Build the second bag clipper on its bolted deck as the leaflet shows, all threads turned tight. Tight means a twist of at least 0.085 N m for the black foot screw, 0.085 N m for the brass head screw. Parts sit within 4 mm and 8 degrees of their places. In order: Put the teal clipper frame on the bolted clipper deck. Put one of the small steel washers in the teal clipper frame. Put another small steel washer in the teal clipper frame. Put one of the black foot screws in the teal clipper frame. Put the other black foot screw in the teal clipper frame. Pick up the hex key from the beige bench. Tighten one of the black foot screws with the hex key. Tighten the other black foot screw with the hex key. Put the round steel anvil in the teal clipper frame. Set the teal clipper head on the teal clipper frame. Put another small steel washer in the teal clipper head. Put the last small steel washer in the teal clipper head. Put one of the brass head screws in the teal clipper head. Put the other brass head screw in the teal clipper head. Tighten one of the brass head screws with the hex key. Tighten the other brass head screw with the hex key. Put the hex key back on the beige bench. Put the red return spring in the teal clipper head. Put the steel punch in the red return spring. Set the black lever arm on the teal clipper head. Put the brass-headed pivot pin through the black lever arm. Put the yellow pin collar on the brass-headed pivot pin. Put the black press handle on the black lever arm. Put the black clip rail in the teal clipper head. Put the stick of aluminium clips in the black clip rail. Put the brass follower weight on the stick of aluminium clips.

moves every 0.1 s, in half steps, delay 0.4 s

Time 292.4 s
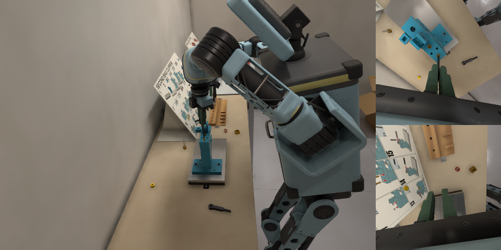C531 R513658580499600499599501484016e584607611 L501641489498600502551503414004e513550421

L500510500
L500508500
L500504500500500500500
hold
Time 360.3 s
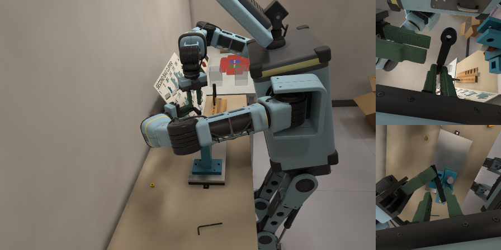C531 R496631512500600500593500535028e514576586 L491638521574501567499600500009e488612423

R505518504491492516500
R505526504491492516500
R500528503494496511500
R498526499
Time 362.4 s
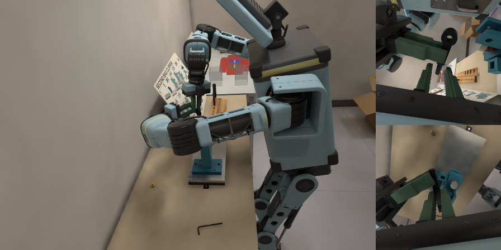C531 R496639512489599494591512540011e514580591 L491639521574501567499600499025e487612423

R503500500500504500500 L476500479
R510506497501518496500 L467500467
R518514496500534493500e498492489 L467500457501502506500
R526522495501552488500e497492485 L476504439503502530500
R535526494504564485500e495494481 L488506423505504556500
R532522494504558488500 L496506409506510572500
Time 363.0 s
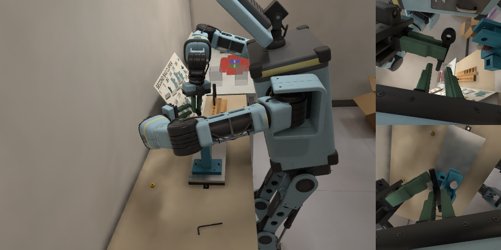C531 R497639512489599494592512538011e514580591 L488639518574501567499600499025e488612422

R524516495503544492500 L499508402503516578500e532434424
R514510498502524494500 L498508400502522577500e540438427
L495506401502528574500e545448431
R500500500500502500500 L495506398498532572500e548454434
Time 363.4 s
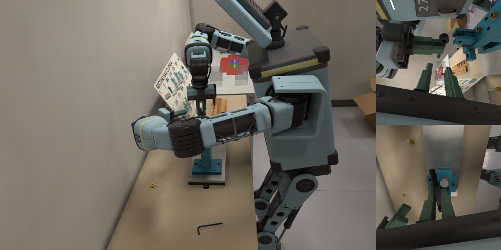C531 R502644511497600499600503499011e513579588 L483640504573521566471596502025e490607413

L496508396494536571500
L496504396492542570500
L494502395489546564500
L491500396484550561500e554480448
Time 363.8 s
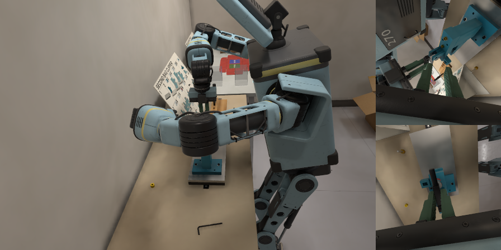C531 R505646511500600500599500484011e513578586 L483641485562555556429570510025e498594397

L491498396481552558500e557488448
L493498394476554555500e556496452
L493500397472552549500e555508454
L493496414475544539500e545506467
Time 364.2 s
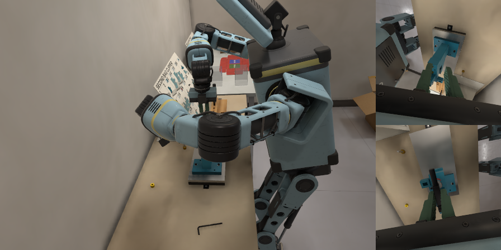C531 R505646511500600500599500483011e513579586 L482642460536587534409523535025e510589384

L496498436479534527500
L497496468488520513500
L498500489
hold
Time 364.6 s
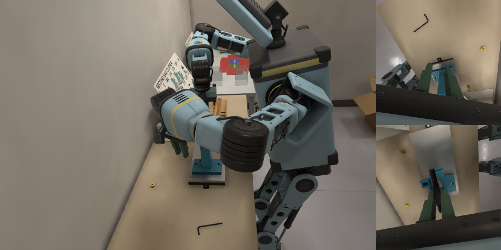C531 R505646511500600500599500483011e513578586 L480641438506599509425499566025e522588373

hold
R500506500498498499500
R501514498496498499500
R502518501
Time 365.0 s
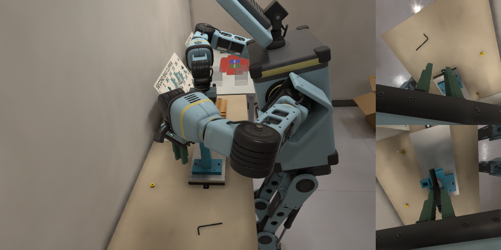C531 R505646511500600500599500483011e513579586 L480641431498600501434498575025e527589369

R502518501
R502524501
R501522498
R498514499
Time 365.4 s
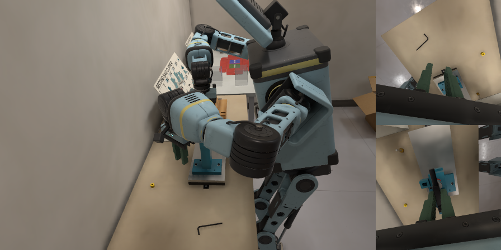C531 R505648511500600499599499484011e513580586 L480641431498600501434498575025e527589369

R500512500
R500510500
R500510500
hold
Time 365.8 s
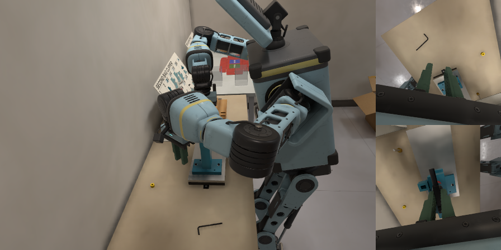C531 R505652511500600498599499484011e512582586 L480641431498600501434498575025e527589369

hold
hold
hold
R500508500498498499513
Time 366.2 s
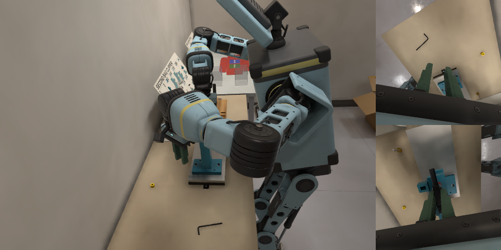C531 R505653511500600498599500484011e512583586 L480641432498600501434498575025e527589370

hold
hold
hold
hold
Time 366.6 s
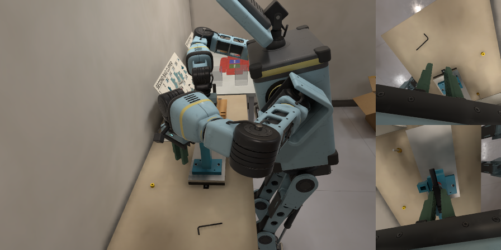C531 R505653511500600499599500484012e512583586 L480641431498600501434498575025e527589370

hold
hold
R500500500500500500476
hold
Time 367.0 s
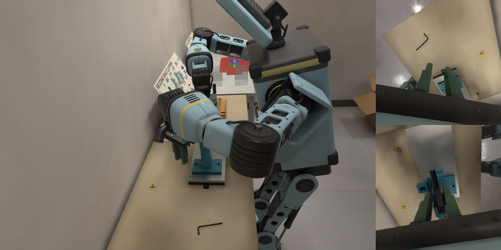C531 R505654511501600498599499485024e511584586 L480641431498600501434498575025e527589369

hold
hold
R502502501
R500502503
R502502504
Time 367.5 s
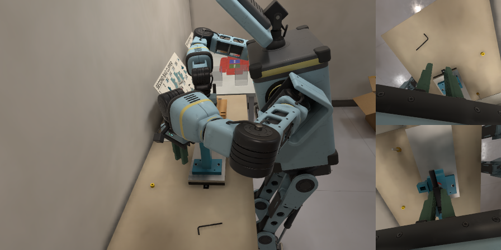C531 R505654511500600498599499485011e511584586 L480641431498600501434498575025e527589369

R501502506
R501502506500500500513
R500502503
hold
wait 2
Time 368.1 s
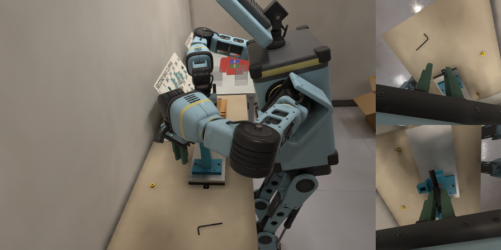C531 R505654511501600498599499485011e512584587 L480641431498600501434498575025e527589369

hold
R500484500
R500468500
R495456504
R489454512500496500500
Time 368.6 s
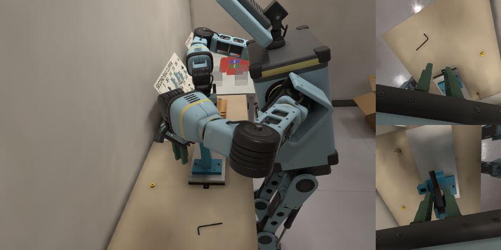C531 R505654512501600498599499485024e512584587 L480641431498600501434498575025e527589369

R468472536502480501500
R450498555502462501500
R446536562500452500500 L499500502
R451566558500450500500
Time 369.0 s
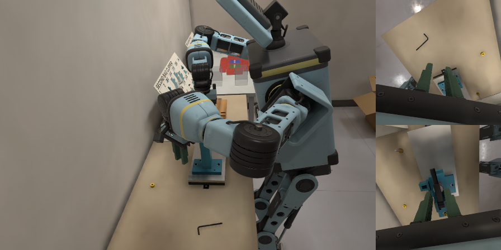C531 R505648512501600498599499485024e513581588 L480641431498600501434498575025e527589369

R456582552502450501500e501550528
R457586550502452501500e502548524
R456586547502452501500e501550521
R458588549502452501500e501552518
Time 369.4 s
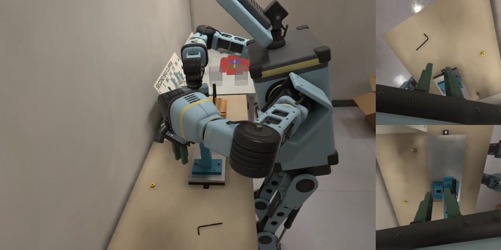C531 R496648522500600498600500509024e515584596 L480641432498600501434498575025e527589369

R458586549500452503500e503550515
R458584546500452503500e504548511
R463580542502458501500e504544505
R473574532500468500500e500540500
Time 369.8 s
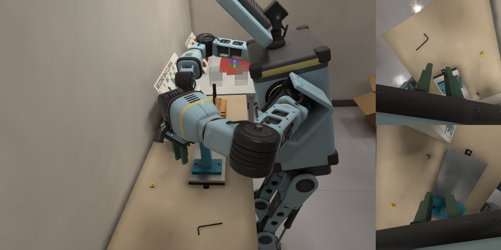C531 R486666533501600499590500544024e515596602 L480641431498600501434498575025e527589370

R484558518500482500500
R494544505
R500522500
hold
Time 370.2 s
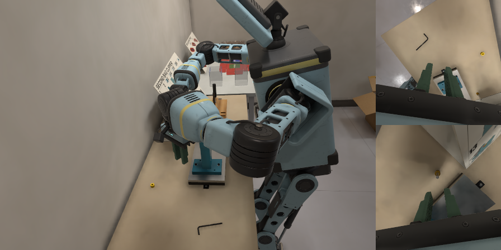C531 R477684543500600500570500572024e516606604 L480641432498600501434498575025e527589370

hold
hold
R500522500499500502500
R500542500
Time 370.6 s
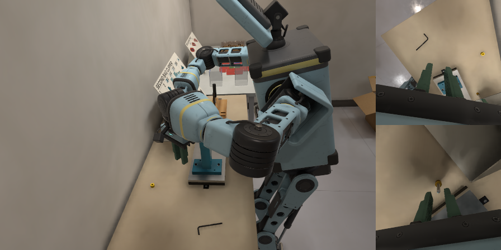C531 R475694545500600500564500577024e515612603 L480641432498600501434498575025e527589370

R500542500
R498528499
R500516500
hold
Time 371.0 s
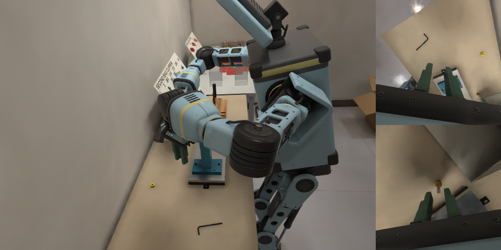C531 R475695545499600500564501577024e515612604 L480641431498600501434498575025e527589370

hold
R500500500500500500476
hold
hold
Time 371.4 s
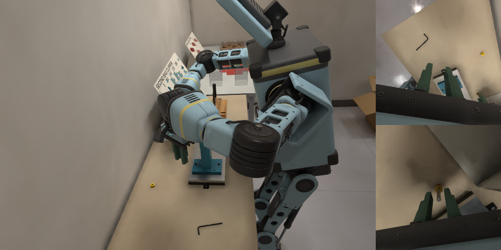C531 R475702545499600499564501577024e515617602 L480641432498600501434498575025e527589370

hold
hold
hold
R500484500
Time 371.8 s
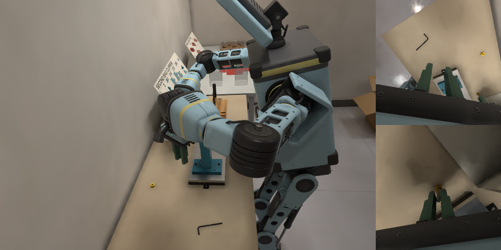C531 R475702545499600500564501577007e515617602 L480641432498600501434498575025e527589370

R500466500
R500446500
R500434500
R500414500
R500404500
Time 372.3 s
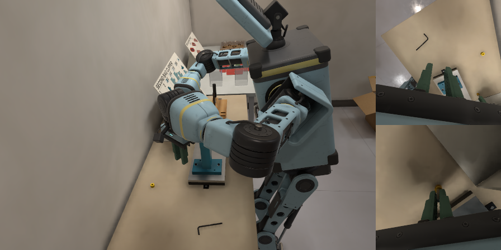C531 R475700545499600500564501577007e515616603 L480641432498600501434498575025e527589370

R500416500e504450508
R500440500
R500470500
hold
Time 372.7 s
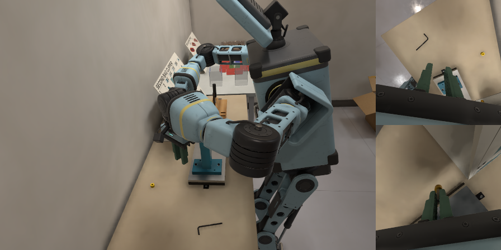C531 R475684545499600499564501577007e516608605 L480641432498600501434498575025e527589370

R500500500
hold
B499501500
B492502500
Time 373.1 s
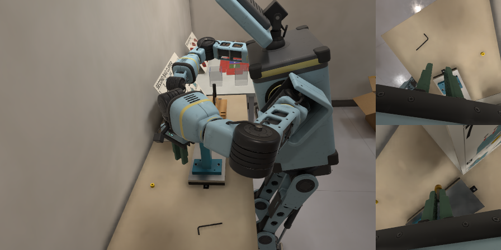C531 R475673545499600499564501577007e517601607 L480641431498600501434498575025e527589369

B481503500
B476503501
B482502501
hold
hold
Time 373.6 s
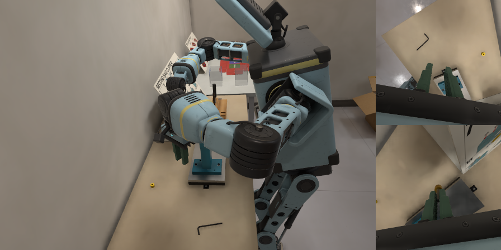C531 R476674544500600499564501577007e518600606 L481641431499600501434499575025e528589369

hold
hold
hold
hold
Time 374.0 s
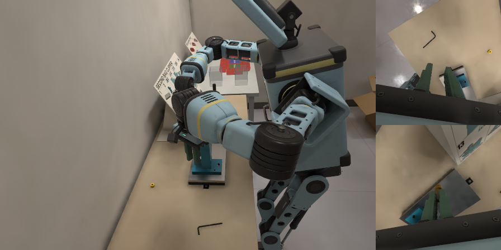C531 R485672541498600500564501577007e525600604 L490640428498600501433498575025e535589367

hold
hold
hold
R503496500498502499500 L503500502500502500509
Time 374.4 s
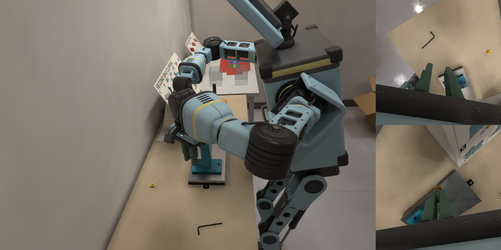C531 R483673542499600499564501577007e524600604 L488641429498600501434498575025e535589367

R512484504488514496500 L506498522503512502500
R521470509476526489500 L509498547509522504500
R530454513465540481500 L515496576512536507500
R538444516456548472500 L521494599516548509500
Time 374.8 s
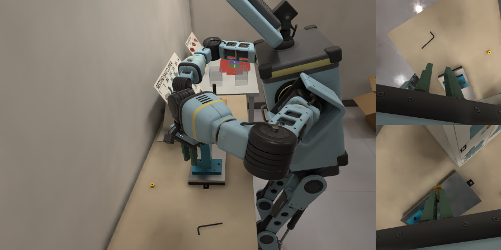C531 R483673542499600499564501577007e524601604 L488641429498600501434498575026e535589367

R542438517455550466500 L522494607516552512500e462480534
R541436519457550460500 L522494607518554513500e462478537
R541434516458548456500 L522494607518554516500e461478541
R539434517459544451500 L520494609517552518500e458480546
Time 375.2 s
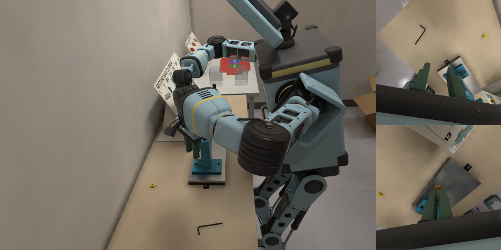C531 R488666544507597478580507559007e530601612 L490640441495600508451491587034e532588369

R541430519462540448500 L522494610515552519500e454482553
R538432519464536445500 L522494610514552521500e454482560
R532442517469528451500 L522492610513552525500
R525454514478518463500 L520490609514552528500
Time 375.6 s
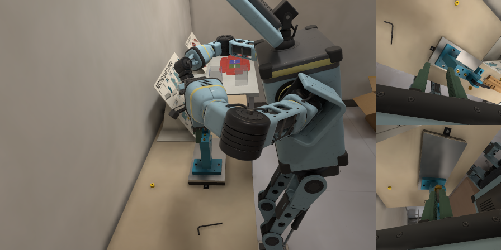C531 R496653547519583448595497530007e543604626 L494639462491597521485478596034e523583377

R512476507489510479500 L522494607514550528500
R503492502 L522494607513548530500e463486578
L520492609511548531500e467484583
L520490609510546533500e471488588
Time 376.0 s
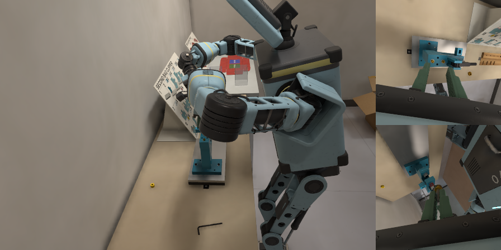C531 R504639551529557423593465509007e553607633 L499638485486593534526470592034e513579390

L520492609510544533500e473492588
L519490607511544536500e481492591
L519492605509542537500
L517494596508538536500
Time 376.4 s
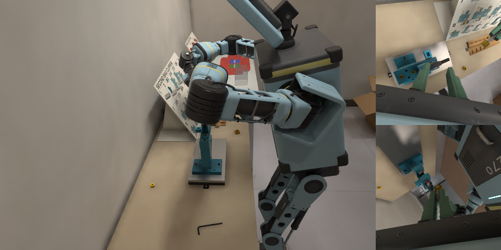C531 R506636552530550419590457507007e556607634 L504636509481586548564474573034e505577407

R501500498498500499500 L510506570505524524500
L499514542502510511500
R498500499 L494512518502502504500
hold
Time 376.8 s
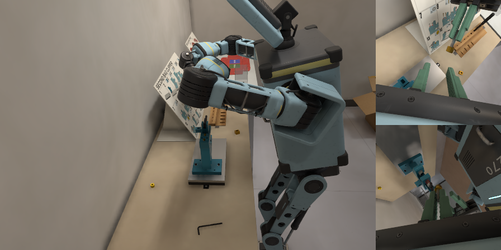C531 R506636552530550419590457507007e556607635 L509634534477576561590493543034e500575427

hold
hold
L494506508
L491514516498500499500
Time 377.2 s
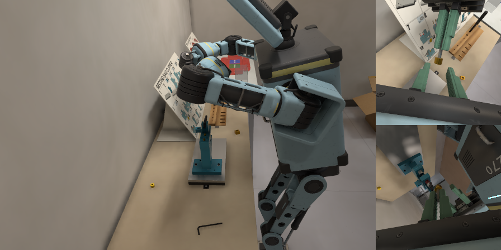C531 R506636552531550419590457507007e555608634 L509636543476573564593500536034e499577437

L491520518
L492520517
L495518514
L494512511
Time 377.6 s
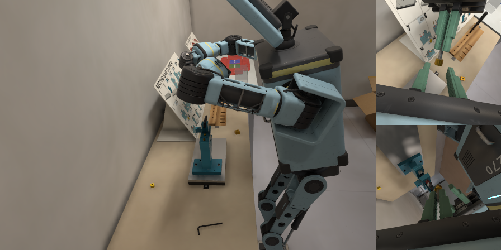C531 R506636552531550419590457507007e555608634 L508637544476573564593500536034e498578437

L498506506
hold
hold
L500500500500500500466
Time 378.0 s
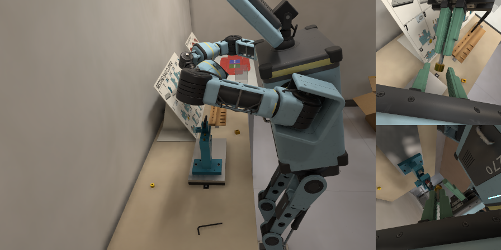C531 R506636552531550419590457507007e555608634 L507641547476574563593499536034e497580441

hold
hold
hold
hold
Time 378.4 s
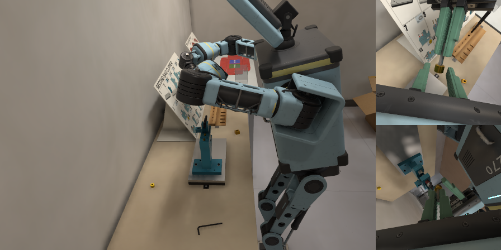C531 R506636552531550419590457507007e555608634 L507641547476574563593500536034e497581442

hold
R500500500500500500516
hold
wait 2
L500500500
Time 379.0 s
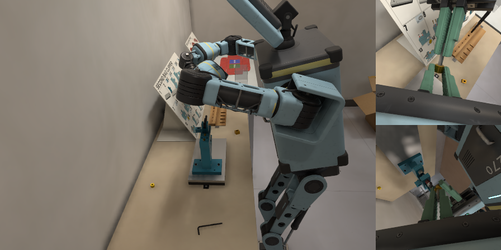C531 R505636552530550419590457507007e555608634 L507641547476574563593500536017e497581442

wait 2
R496492515
R491482528
R490478540
R493482545504500501500 L501500496498498499500
R499494542524500508500e511472506 L507502478493488492500
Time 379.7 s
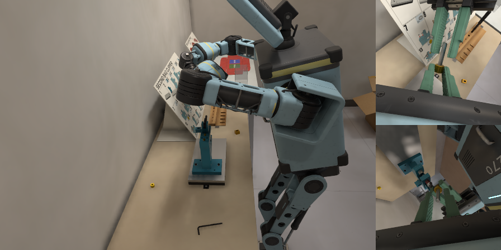C531 R505636552530550419590457507023e555608634 L507642547476574563593500536017e497581442

R505506536543498515500e514458505 L515502457489476484500e506480489
R513516532554498521500 L526502429485460474500e511472483
R516520532556500522500 L535504408480448467500
R516520535556500522500 L537506398475440466500
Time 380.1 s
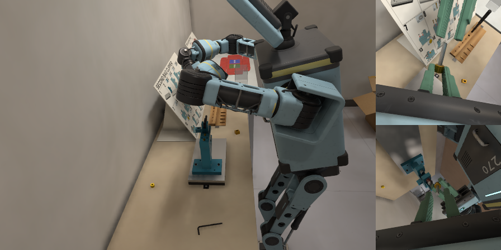C531 R504632560530551419590457506023e557606635 L507642547476574563593499537017e497581442

R517520538557500521500 L539506396473436469500
R517518538557500521500 L537510395474432475500
R518516536557500521500 L537520398473432479500e512472491
R516512532549500518500 L531532410474438485500
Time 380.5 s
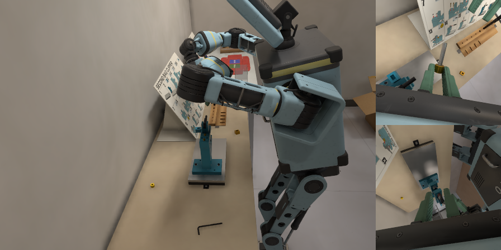C531 R506635567521579443595470494023e561598637 L512642533475584548579489561017e499576438

R511508526539498515500 L520540430480450490500
R505506516524500508500 L506542462489472494500
L494536488496490499500
L494520501
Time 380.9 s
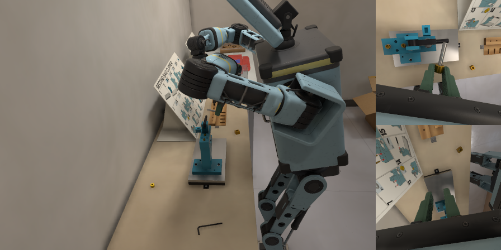C531 R510640575507598481598490484023e563593637 L520645511477595519538490592017e501571434

L499506502
hold
hold
L493500500
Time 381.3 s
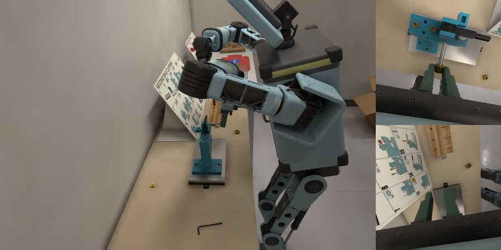C531 R511641579499600500599501483023e562591636 L522654502479598505515498599017e500573435

L487500500500502497500
L486500502
L489498502
L494498501
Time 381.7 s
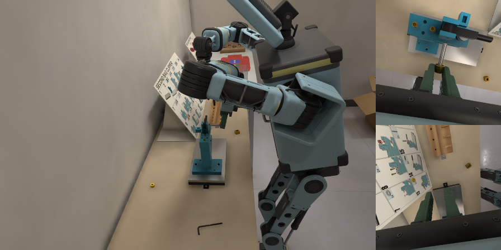C531 R511641579500600500599500483023e562591636 L522655502479598505515498599017e500573436

hold
hold
L494500501
L490500503
